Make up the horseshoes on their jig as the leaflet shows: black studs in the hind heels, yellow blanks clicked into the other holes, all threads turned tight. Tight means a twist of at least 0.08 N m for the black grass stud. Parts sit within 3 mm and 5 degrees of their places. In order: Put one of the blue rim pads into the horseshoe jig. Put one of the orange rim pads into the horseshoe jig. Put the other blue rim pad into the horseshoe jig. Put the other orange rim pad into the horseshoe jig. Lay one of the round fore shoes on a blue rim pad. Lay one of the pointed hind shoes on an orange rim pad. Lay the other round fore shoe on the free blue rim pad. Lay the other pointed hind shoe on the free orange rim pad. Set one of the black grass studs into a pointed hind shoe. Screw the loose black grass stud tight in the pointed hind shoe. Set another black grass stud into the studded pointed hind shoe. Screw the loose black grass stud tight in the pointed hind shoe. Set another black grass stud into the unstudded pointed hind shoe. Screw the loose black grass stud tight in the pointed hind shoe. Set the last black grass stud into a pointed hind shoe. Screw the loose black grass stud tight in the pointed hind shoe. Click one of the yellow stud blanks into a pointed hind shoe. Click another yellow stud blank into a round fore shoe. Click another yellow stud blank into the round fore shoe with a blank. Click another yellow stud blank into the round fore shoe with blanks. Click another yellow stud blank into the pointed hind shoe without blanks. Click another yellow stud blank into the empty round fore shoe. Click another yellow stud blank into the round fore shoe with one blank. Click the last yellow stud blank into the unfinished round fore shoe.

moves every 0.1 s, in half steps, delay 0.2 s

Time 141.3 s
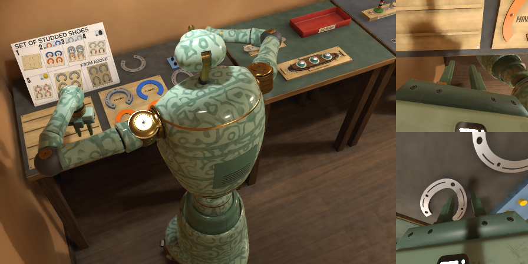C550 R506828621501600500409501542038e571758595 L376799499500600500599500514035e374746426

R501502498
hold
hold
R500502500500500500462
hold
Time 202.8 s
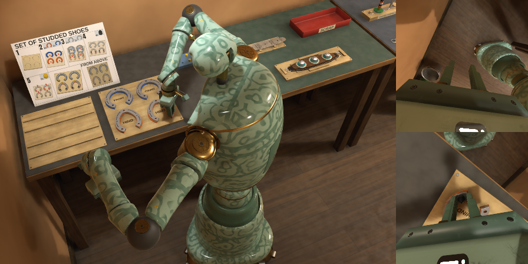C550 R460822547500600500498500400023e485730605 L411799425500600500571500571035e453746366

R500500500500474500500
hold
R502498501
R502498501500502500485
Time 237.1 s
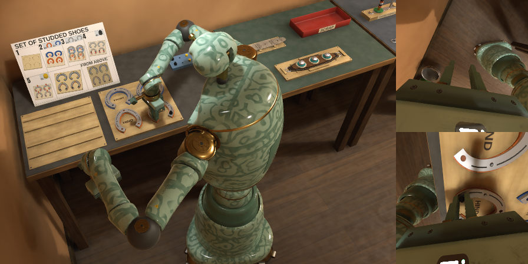C550 R442822540500600500467500594013e479749600 L411799425500600500571500571035e453746366

R502500501499616502500
R503500500500618500500
R503500500498618499500
R501500498498616499500
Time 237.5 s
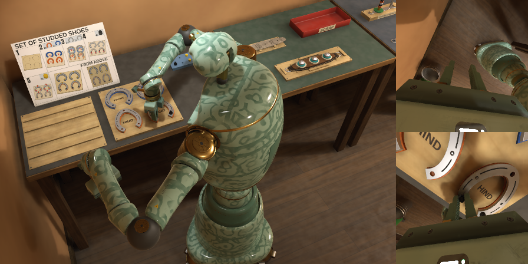C550 R442822540499600500542500591013e480756601 L411799424500600500571500571035e454746366

R500500500498616499500
R500500500497616500500
R503500500500616500500
R502500501500608500500
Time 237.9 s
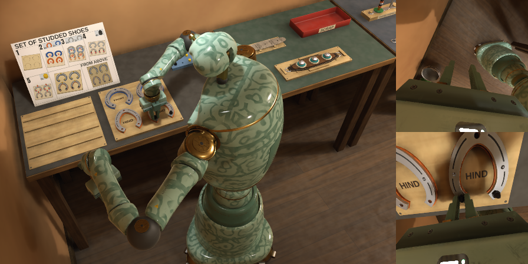C550 R442822540500600500599500516013e482764601 L411799424500600500571500571035e453746366

R500500500500568500500
hold
hold
R500500500499500502500
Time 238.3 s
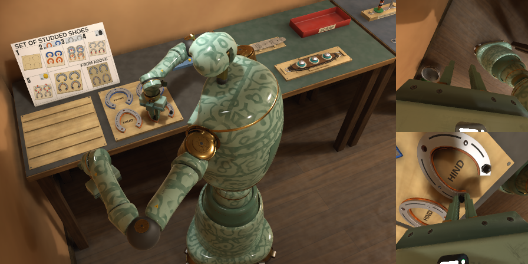C550 R442822540500600501593500464013e483768600 L411799425500600500571500571035e453746366

hold
hold
hold
hold
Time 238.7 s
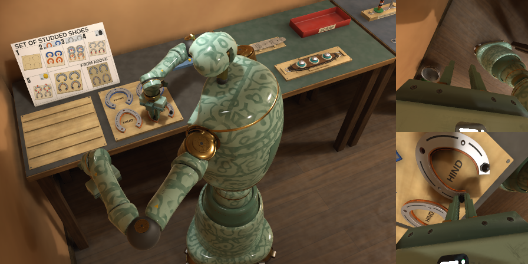C550 R442822540500600500593500464013e483768600 L411799425500600500571500571035e453746366

R500500500500500500510
hold
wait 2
R503498500500474500500
R503500500500428500500
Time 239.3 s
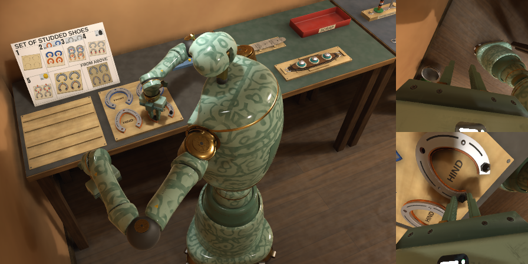C550 R442822540500600500593500464023e483768600 L411799425500600500571500571035e453746366

R500500500500394500500
R500498500500384500500
R500498500502384501500
R501498498502384501500
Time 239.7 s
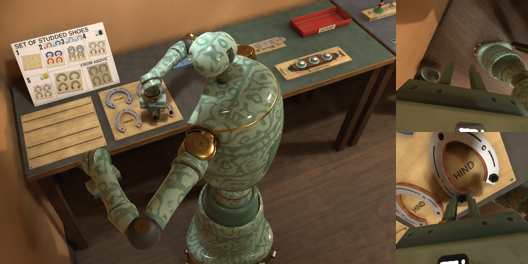C550 R442822540500600500598500521023e482762601 L411799425500600500571500571035e453746366

R501498498500384500500
R500498500500384500500
R500498500500384500500
R500498500502384501500
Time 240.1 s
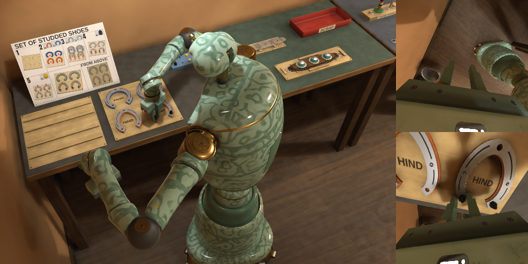C550 R442822540500600500537500593023e480755601 L411799425500600500571500571035e453746366

R500500500502384501500
R502500501500384500500
R502498501500384500500
R500498500500384500500
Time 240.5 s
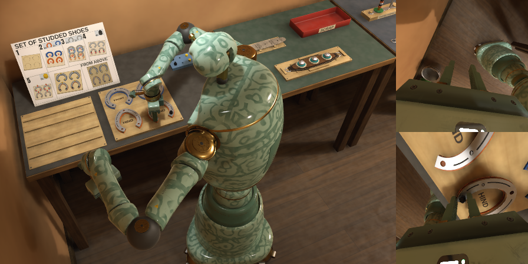C550 R442822540499600500463500593023e479748600 L411799425500600500571500571035e453746366

R501498498500384500500
R501500498502384501500
R501500498502384501500
R500498500500384500500
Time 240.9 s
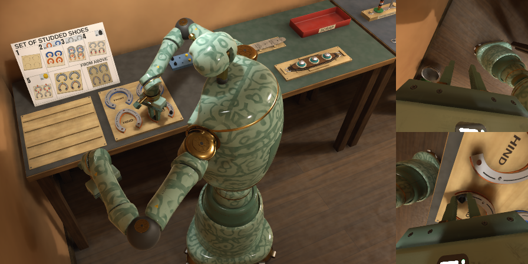C550 R442822540500600500402500521023e477742599 L411799425500600500571500571035e453746366

R500498500500384500500
R502500501502384501500
R502498501502384501500
R500498500501384498500
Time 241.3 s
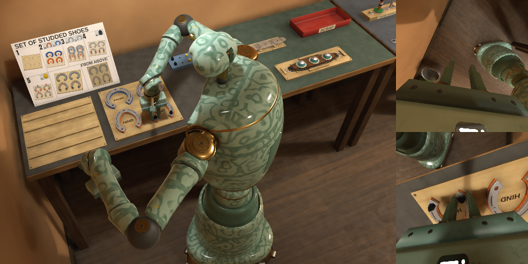C550 R442822540500600499415499447023e476737597 L411799425500600500571500571035e453746366

R501500498501384498500
R500498500502384501500
R502498501502408501500
R503498500500456500500
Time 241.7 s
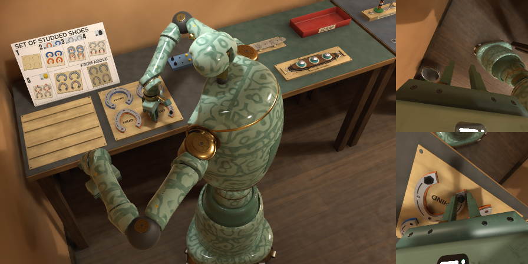C550 R442822540500600500485500401023e475732595 L411799425500600500571500571035e453746366

R501500498500488500500
hold
hold
hold
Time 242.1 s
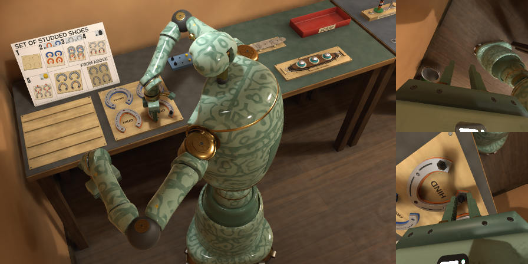C550 R443822540500600500516500401023e475731594 L411799425500600500571500571035e453746366

R500500500500500500485
hold
hold
hold
R502498501500508500500
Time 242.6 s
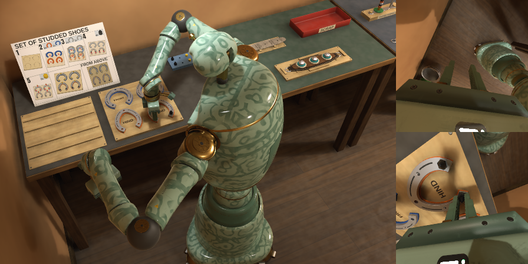C550 R442822540500600500516500401014e475731594 L411799425500600500571500571035e453746366

R502498501500548500494
R500498500498590499500
R501500498498608499500
R501500498498610499500
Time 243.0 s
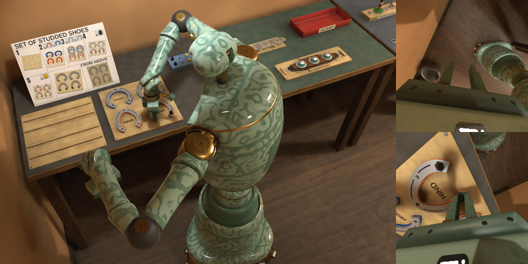C550 R442822540500600500492500400013e475733595 L411799425500600500571500571035e453746366

R503500500498612499500
R503500500499612502500
R501500498499612502500
R501500498497612500500
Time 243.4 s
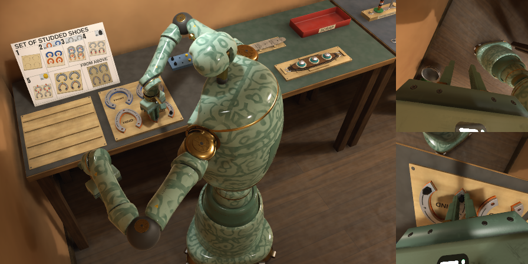C550 R442822540500600500421500439013e476737597 L411799425500600500571500571035e453746366

R501500498497612500500
R501500498497612500500
R501500498497612500500
R500500500497612500500
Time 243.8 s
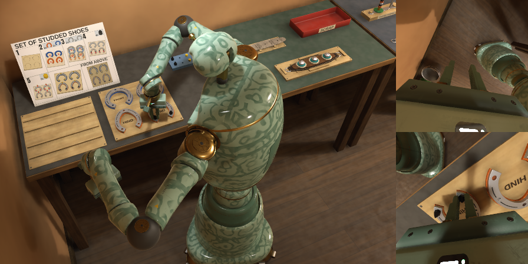C550 R443822540500600500404500528013e477742599 L411799425500600500571500571035e453746366

R500500500497612500500
R500500500500612500500
R501500498500612500500
R501500498497612500500
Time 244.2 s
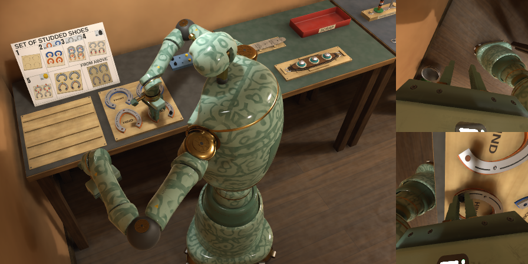C550 R442822540499600500448500585013e479748600 L411799425500600500571500571035e454746366

R501500498497612500500
R500500500498612499500
R500500500498612499500
R502500501498608499500
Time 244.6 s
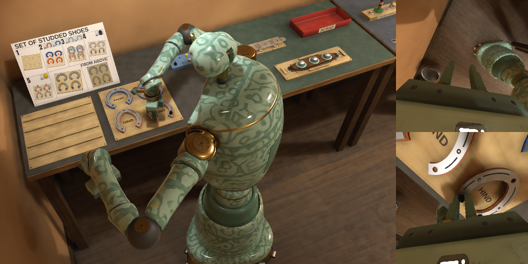C550 R442822540499600500529500596013e480755601 L411799425500600500571500571035e454746366

R502500501500590500500
R502500501500570500500
R502500501500552500500
R502500501498540499500
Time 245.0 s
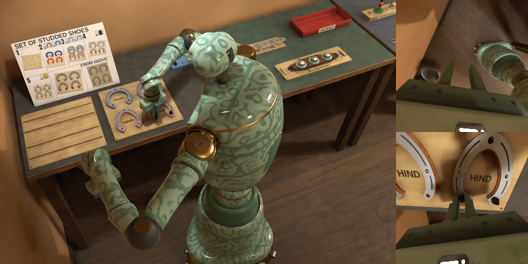C550 R442822540499600500587500549014e481760601 L411799424500600500571500571035e454746366

R503500500500522500500
R503500500500508500500
hold
hold
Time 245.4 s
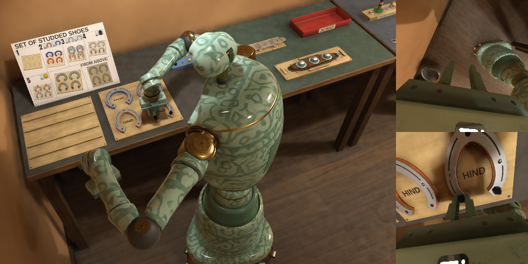C550 R442822540500600500594500533015e481762601 L411799425500600500571500571035e453746366

R503500500500502500511
hold
hold
R500498500
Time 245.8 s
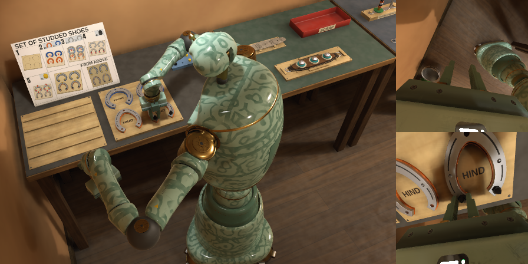C550 R443822540500600500595500532026e482762601 L411799425500600500571500571035e453746366

R500494500
R500486500
R500470500
R502450501
R503448500
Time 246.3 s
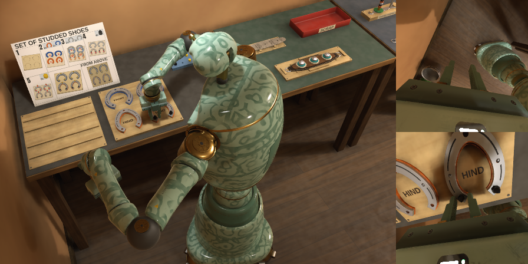C550 R442819540500600500595500532026e481760601 L411799425500600500571500571035e453746366

R501462498
hold
R500504500
R502510501
